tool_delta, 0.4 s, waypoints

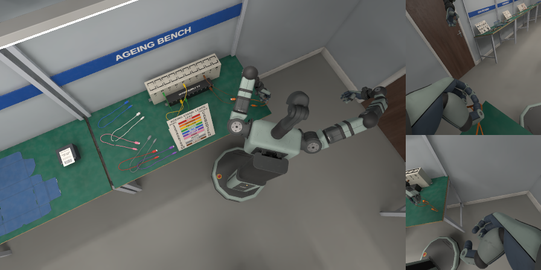R 928 1377 671, -71 60 -38, 0 54 84, 10, tips 14 23 91, 14 55 91, 6 37 62, -8 34 56. L 479 1548 743, 5 89 -45, -99 0 -11, 0, tips 15 -30 91, 17 -40 91, 6 -38 53, -8 -36 47. Base. Camera 2523, 2 95 30, 100 -2 0

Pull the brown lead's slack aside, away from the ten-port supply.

R500500500500500500499t500499500i500500500m500500500r500500500 L471569490494500512501t500494497i500505496m500500500r500501501
